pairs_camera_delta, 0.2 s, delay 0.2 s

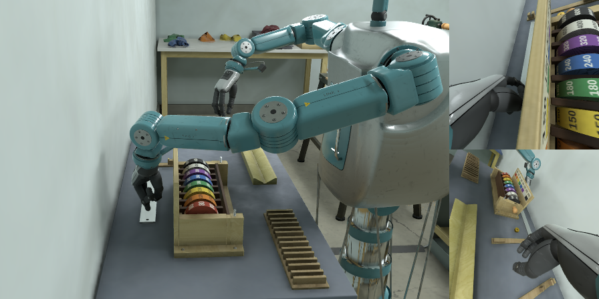R 2 -128 1694, -3 94 34, -63 24 -74, 20, tips 15 29 125, 24 65 126, 6 64 126. L -161 145 1222, 34 92 16, 68 -13 -72, 0, tips 32 -78 94, 29 -110 121, 5 -40 64. Base. Camera 601, 3 -94 -34

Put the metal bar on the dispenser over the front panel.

R: position x=+0 y=+0 z=+0 thumb thumb_x=+0 thumb_y=+0 thumb_z=+0 index index_x=+0 index_y=+1 index_z=+0 middle middle_x=+0 middle_y=+0 middle_z=+0 | L: position x=-1 y=+14 z=+4 rotation rx=+0.0 ry=+0.0 rz=+0.1 thumb thumb_x=+1 thumb_y=-1 thumb_z=+0 index index_x=+0 index_y=+0 index_z=+0 middle middle_x=+0 middle_y=+0 middle_z=+0 | base forward=+0 left=+0 turn_left=+0.0
